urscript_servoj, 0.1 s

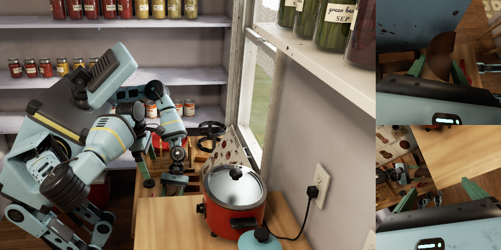R joints 147 53 -81 120 -76 102 -112, 442 -234 370, 26 0 -97, 0 -100 0, 110. L joints 141 -1 -142 87 11 23 -96, 496 -96 87, -10 -64 -76, -99 17 -2, 61. Torso joints 339. Base. Camera 638 -1146 1004, -6 89 -46, 100 8 1
servoj([2.5651, 0.9330, -1.4180, 2.0965, -1.3252, 1.7731, -1.9470]) # right
rq_move(0) # right
servoj([2.4588, -0.0175, -2.4706, 1.5212, 0.1997, 0.3930, -1.6810]) # left
rq_move(114) # left
set_torso([0.339])
set_base([0.000, 0.000, 0.0000])

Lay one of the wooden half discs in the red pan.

servoj([2.5349, 0.0210, -2.4629, 1.5871, 0.1937, 0.4114, -1.6552]) # left
rq_move(137) # left
set_base([0.000, 0.000, -0.0001])
